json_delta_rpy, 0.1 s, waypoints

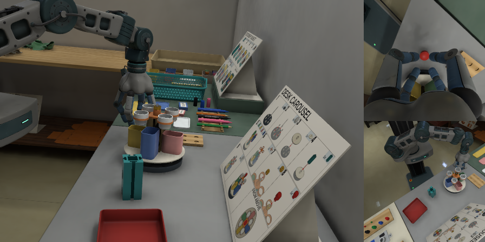R 401 341 78, 0 0 -100, 100 3 0, 40, tips 0 -29 157, 29 0 157, 0 29 157, -29 0 157. Camera 808 -699 470, -22 92 -33, 96 26 8

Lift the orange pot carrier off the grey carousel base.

{"arm": {"position": {"x": 4.5, "y": -4.8, "z": 75.8}, "rotation": {"roll": -0.2, "pitch": 0.1, "yaw": 0.4}, "grip": 0.24, "index": {"index_x": -0.5, "index_y": 0.0, "index_z": -0.5}, "middle": {"middle_x": 0.0, "middle_y": 0.5, "middle_z": 0.6}, "ring": {"ring_x": -0.2, "ring_y": 0.0, "ring_z": 0.0}}}
